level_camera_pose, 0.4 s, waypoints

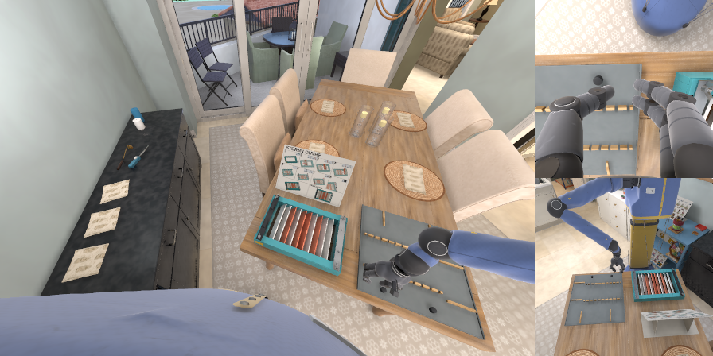R 461 874 175, 0 100 0, -90 0 44, 30, tips 0 -27 177, 15 26 178, -15 25 178. Base. Camera 975, 0 76 65, 100 1 0
R615719294500600500410500544030t500500500i500500500m500500500 B500500500

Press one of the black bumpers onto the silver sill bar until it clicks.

R629728288501600500407501538030t500501500i500499500
